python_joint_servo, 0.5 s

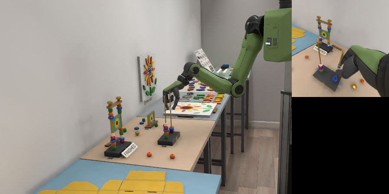R joints 17 4 106 -80 39, 589 -173 155, 20 31 -93, 85 -52 1, 5, tips 16 31 124, 16 59 125, 7 44 68, -10 41 60. Torso joints 773. Base. Camera 1198 1177 554, -33 -92 -22, -93 35 -6
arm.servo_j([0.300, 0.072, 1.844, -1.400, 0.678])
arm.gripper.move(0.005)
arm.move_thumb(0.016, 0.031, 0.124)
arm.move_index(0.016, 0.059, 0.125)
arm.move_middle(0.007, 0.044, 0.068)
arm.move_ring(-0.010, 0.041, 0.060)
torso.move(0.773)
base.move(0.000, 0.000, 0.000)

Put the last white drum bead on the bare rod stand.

arm.servo_j([0.215, 0.065, 1.632, -1.099, 0.674])
arm.gripper.move(0.000)
arm.move_thumb(0.015, 0.039, 0.122)
arm.move_index(0.017, 0.050, 0.123)
arm.move_middle(0.007, 0.044, 0.065)
arm.move_ring(-0.010, 0.042, 0.058)
